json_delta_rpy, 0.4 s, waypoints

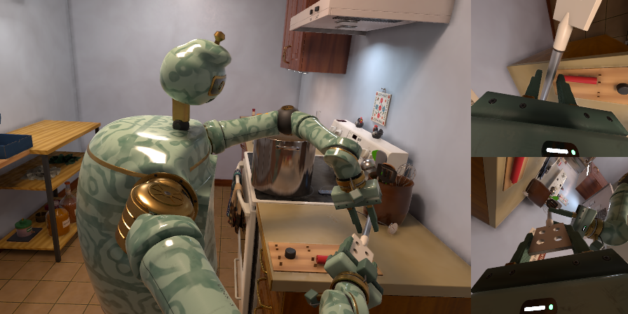R 472 -81 188, 47 88 0, -69 37 62, 63. L 534 37 194, 43 -7 -90, -81 42 -42, 30. Base. Camera 170 -693 597, 1 95 -30, 100 0 6

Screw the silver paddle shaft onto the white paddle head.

{"right": {"position": {"x": -0.7, "y": -0.1, "z": 0.9}, "rotation": {"roll": -33.8, "pitch": -46.0, "yaw": 14.8}, "grip": 0.48}, "left": {"position": {"x": 0.6, "y": -0.1, "z": -1.9}, "rotation": {"roll": -0.1, "pitch": 0.0, "yaw": 0.0}}, "base": {"forward": 0.1, "left": -0.1, "turn_left": 0.0}}
